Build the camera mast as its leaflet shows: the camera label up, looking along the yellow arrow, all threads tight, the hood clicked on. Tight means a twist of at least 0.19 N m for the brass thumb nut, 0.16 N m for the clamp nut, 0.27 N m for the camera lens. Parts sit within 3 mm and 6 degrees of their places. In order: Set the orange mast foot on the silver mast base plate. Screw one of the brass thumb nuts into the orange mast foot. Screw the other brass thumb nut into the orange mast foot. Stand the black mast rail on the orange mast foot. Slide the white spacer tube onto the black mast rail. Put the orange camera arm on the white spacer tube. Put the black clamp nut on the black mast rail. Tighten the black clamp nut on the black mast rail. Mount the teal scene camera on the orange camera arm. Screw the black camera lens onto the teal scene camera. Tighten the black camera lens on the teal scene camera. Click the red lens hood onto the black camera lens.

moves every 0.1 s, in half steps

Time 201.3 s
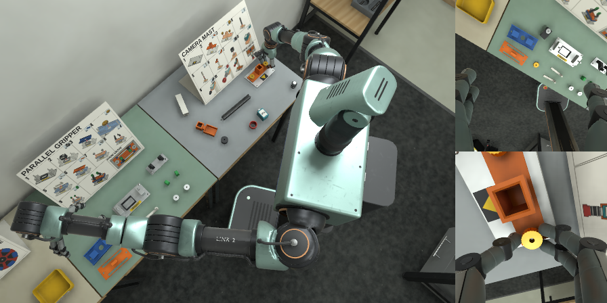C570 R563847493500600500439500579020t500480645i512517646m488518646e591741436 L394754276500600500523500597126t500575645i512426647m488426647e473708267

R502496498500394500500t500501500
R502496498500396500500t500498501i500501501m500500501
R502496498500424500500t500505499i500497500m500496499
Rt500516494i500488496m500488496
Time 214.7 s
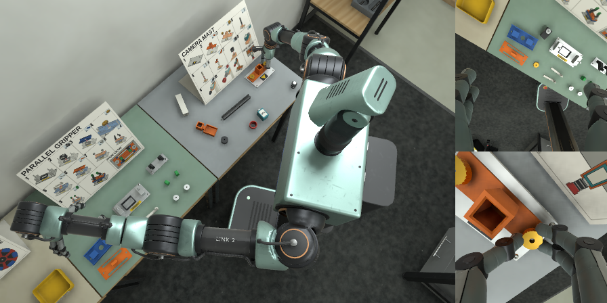C570 R563848493500600500491500600013t500483644i512513646m488514646e591741435 L394754276500600500523500597126t500575645i512426647m488426647e473708267

hold
Rt500518492i500488495m500486494
R504496499500502500500t500504499i500497499m500497499
Rt500499500i500501500m500501500
R505496497500496500500t500498500i500502500m500502500
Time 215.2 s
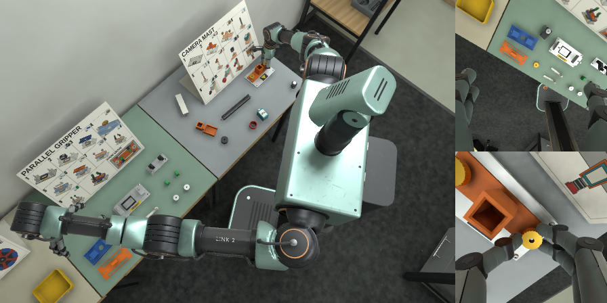C570 R563848493500600500492500600017t500481645i512515646m488516646e591741435 L394754276500600500523500597126t500575645i512426647m488426647e473708267

R503498496500458500500
R502498498500416500500
R501498496500398500500
R501498496500394500500
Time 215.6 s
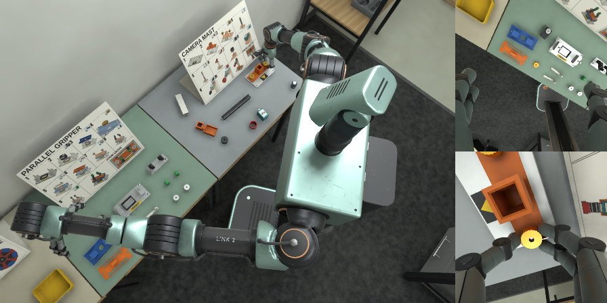C570 R563848493500600500443500582020t500480645i512517646m488517646e591741435 L394754276500600500523500597126t500575645i512426647m488426647e473708267

R502496498500392500500
R502496498500398500500t500503499i500497499m500497499
R502496498500436500500t500514495i500489496m500489496
R503498496500476500500t500524489i500481492m500481492
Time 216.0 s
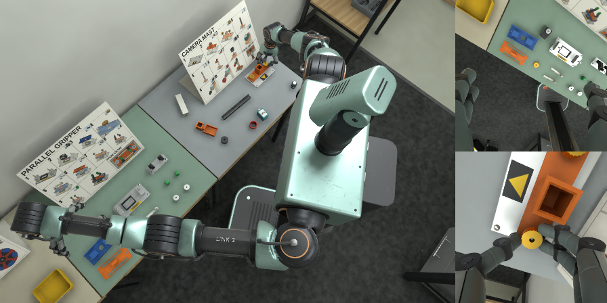C570 R563848493500600500404500529017t500482644i512516646m488515646e590741435 L394754276500600500523500597126t500575645i512426647m488426647e473707267

Rt500526487i500479491m500480491
R500496498i500479491m500480491
hold
hold
R500496498502516500500
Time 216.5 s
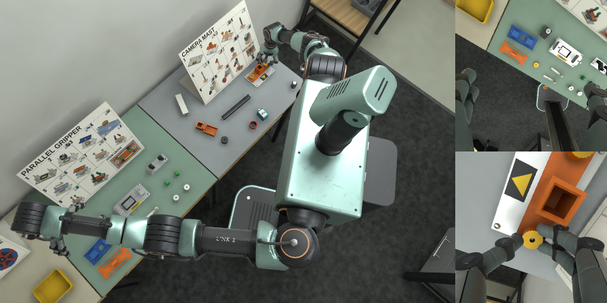C570 R563848493500600499404500527014t500483644i512514645m488514645e590741435 L394754276500600500523500597126t500575645i512426647m488426647e473707267

R500496498502530500500
R502496500500534500500
R502496500500536500500
R502496500500536500500
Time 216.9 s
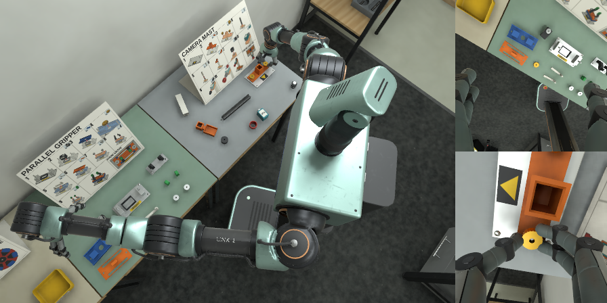C570 R563848493500600500413500550014t500483644i512513645m488514645e590741435 L394754275500600500523500597126t500575645i512426647m488426647e473707267

R502496500500534500500
R502496500500526500500
R504496501500516500500
R504496501502512500500
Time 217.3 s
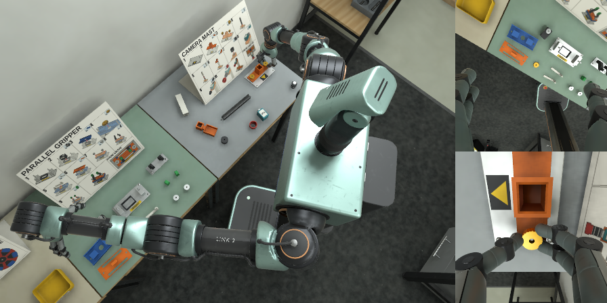C570 R563848493500600499424500565013t500483644i512513645m488514645e590741435 L394754276500600500523500597126t500575645i512426647m488426647e473707267

R504496501502512500500
R502498498500498500500
hold
hold
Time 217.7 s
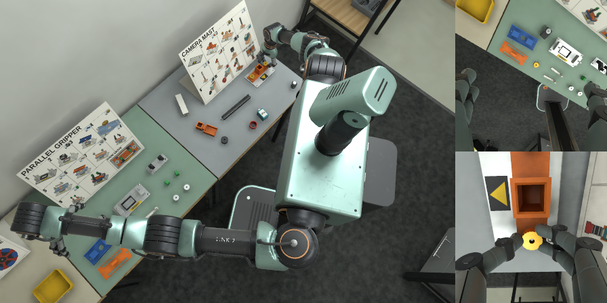C570 R563848493500600500425500566013t500483644i512513645m488514645e590741435 L394754276500600500523500597126t500575645i512426647m488426647e473708267

hold
hold
R504496501500516500500
R506496501500532500500
R508498502500538500500t500525487i500482492
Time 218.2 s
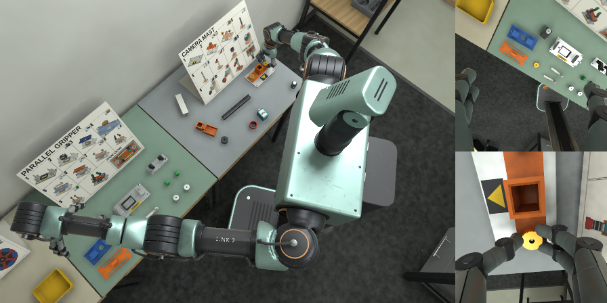C570 R563848493499600499433500574013t500483644i512513645m488514645e590741435 L394754276500600500523500597126t500575645i512426647m488426647e473708267

R508498502500536498500
R508496502500524498500
hold
hold
